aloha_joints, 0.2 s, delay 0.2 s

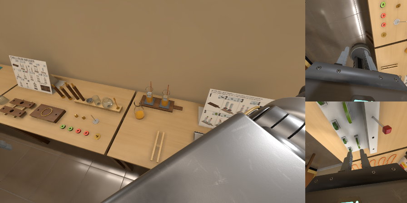R joints -5 81 -123 86 19 -22 -124, -180 -699 98, -28 -29 -91, 65 -76 4, 24. L joints 113 50 -120 103 -75 12 -24, 504 394 384, 0 0 -100, 26 -96 0, 42. Torso joints 925. Base. Head -30 51. Camera 115 -38 835, 54 -31 -78, -50 -87 0
[1.975, 0.870, -2.093, 1.804, -1.313, 0.203, -0.413, 0.38, -0.083, 1.416, -2.150, 1.504, 0.338, -0.382, -2.168, 0.22, 0.925, 0.000, 0.000, 0.000, -0.522, 0.894]

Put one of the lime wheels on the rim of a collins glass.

[1.975, 0.870, -2.094, 1.804, -1.313, 0.202, -0.412, 0.38, -0.082, 1.396, -2.158, 1.428, 0.314, -0.339, -2.211, 0.22, 0.925, 0.000, 0.000, 0.000, -0.522, 0.894]
